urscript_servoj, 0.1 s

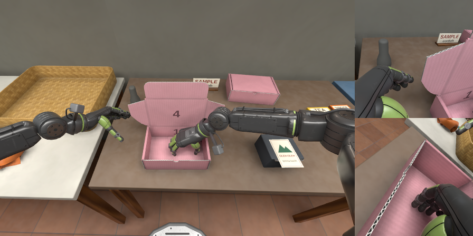R joints 75 34 -103 96 99 -38 -39, 417 -30 17, -1 1 -100, 0 100 1, 71, tips 15 3 124, 21 90 125, 4 90 125, -13 91 121, -27 93 108. L joints 59 72 -79 111 86 -21 44, 471 203 123, -2 -70 -72, -100 3 0, 96, tips 15 12 123, 21 -106 124, 4 -106 125, -13 -107 122, -28 -103 103. Torso joints 427. Base. Head 0 49. Camera 98 2 594, 66 0 -75, 0 -100 0
servoj([1.3139, 0.5931, -1.7932, 1.6737, 1.7296, -0.6717, -0.6775]) # right
rq_move(65) # right
set_thumb([0.015, 0.003, 0.124]) # right
set_index([0.021, 0.090, 0.125]) # right
set_middle([0.004, 0.090, 0.125]) # right
set_ring([-0.013, 0.091, 0.121]) # right
set_little([-0.027, 0.093, 0.108]) # right
servoj([1.0322, 1.2638, -1.3854, 1.9331, 1.5006, -0.3666, 0.7765]) # left
rq_move(0) # left
set_thumb([0.015, 0.012, 0.123]) # left
set_index([0.021, -0.106, 0.124]) # left
set_middle([0.004, -0.106, 0.125]) # left
set_ring([-0.013, -0.107, 0.122]) # left
set_little([-0.028, -0.103, 0.103]) # left
set_torso([0.427])
set_base([0.000, 0.000, 0.0000])
set_head([0.0016, 0.8500])

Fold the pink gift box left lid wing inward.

servoj([1.3015, 0.5896, -1.7996, 1.6609, 1.7290, -0.6706, -0.6866]) # right
rq_move(67) # right
set_thumb([0.014, 0.004, 0.124]) # right
set_middle([0.004, 0.090, 0.126]) # right
set_little([-0.028, 0.093, 0.108]) # right
servoj([1.0378, 1.2440, -1.3844, 1.9232, 1.4490, -0.3757, 0.8325]) # left
set_thumb([0.016, 0.013, 0.123]) # left
set_index([0.021, -0.107, 0.124]) # left
set_little([-0.028, -0.105, 0.102]) # left
set_base([0.000, 0.000, 0.0002])
